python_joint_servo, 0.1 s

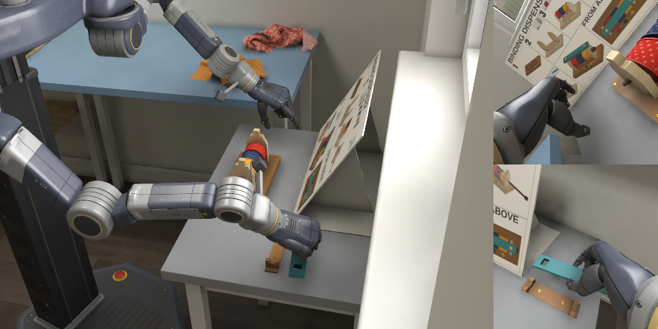R joints -23 49 8 51 18 -63 1, 631 89 53, -14 38 -92, 94 34 0, 16, tips 15 23 124, 15 65 125, 6 44 67, -9 40 59, -21 39 53. L joints 107 94 -126 112 7 -18 69, 378 477 66, 21 22 -95, -97 -4 -22, 55, tips 15 1 124, 15 -95 126, 6 -43 74, -10 -41 66, -21 -39 60. Torso joints 480. Base. Camera 1034 -723 895, -45 69 -57, 86 51 -5
right.servo_j([-0.400, 0.850, 0.134, 0.896, 0.306, -1.100, 0.018])
right.gripper.move(0.016)
right.move_thumb(0.015, 0.023, 0.124)
right.move_index(0.015, 0.065, 0.125)
right.move_middle(0.006, 0.044, 0.067)
right.move_ring(-0.009, 0.040, 0.059)
right.move_little(-0.021, 0.039, 0.053)
left.servo_j([1.867, 1.636, -2.207, 1.952, 0.126, -0.312, 1.209])
left.gripper.move(0.055)
left.move_thumb(0.015, 0.001, 0.124)
left.move_index(0.015, -0.095, 0.126)
left.move_middle(0.006, -0.043, 0.074)
left.move_ring(-0.010, -0.041, 0.066)
left.move_little(-0.021, -0.039, 0.060)
torso.move(0.480)
base.move(0.000, 0.000, 0.000)

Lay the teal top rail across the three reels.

right.servo_j([-0.425, 0.747, 0.128, 1.188, 0.285, -1.273, 0.105])
right.gripper.move(0.001)
right.move_thumb(0.016, 0.033, 0.122)
right.move_index(0.016, 0.056, 0.123)
right.move_middle(0.006, 0.044, 0.064)
right.move_ring(-0.010, 0.041, 0.057)
right.move_little(-0.021, 0.040, 0.052)
left.move_ring(-0.010, -0.041, 0.065)
left.move_little(-0.021, -0.039, 0.059)
